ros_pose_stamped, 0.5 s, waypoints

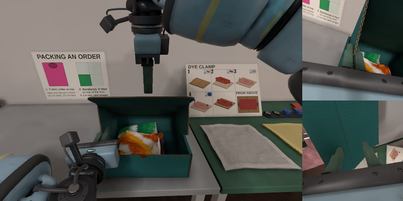R 589 8 291, 23 0 -97, 97 2 23, 46. L 594 143 132, 100 7 -2, 7 -99 9, 3. Base. Head 0 24. Camera 251 0 391, 91 0 -41, 0 -100 0
right_pose: {position: {x: 0.5895, y: 0.0081, z: 0.2906}, orientation: {x: 0.694, y: 0.710, z: 0.082, w: 0.085}}
right_gripper: {position: 0.0457}
left_pose: {position: {x: 0.5941, y: 0.1429, z: 0.1323}, orientation: {x: 0.712, y: 0.054, z: 0.700, w: 0.007}}
left_gripper: {position: 0.0027}
base: {forward: 0.0000, left: 0.0000, turn_left: 0.000}
head: {pan: 0.000, tilt: 0.419}

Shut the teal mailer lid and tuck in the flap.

right_pose: {position: {x: 0.5858, y: 0.0055, z: 0.2845}, orientation: {x: 0.695, y: 0.709, z: 0.084, w: 0.086}}
left_pose: {position: {x: 0.5943, y: 0.1429, z: 0.1321}, orientation: {x: 0.712, y: 0.056, z: 0.700, w: 0.007}}
left_gripper: {position: 0.0042}
base: {forward: -0.0002, left: 0.0000, turn_left: 0.000}
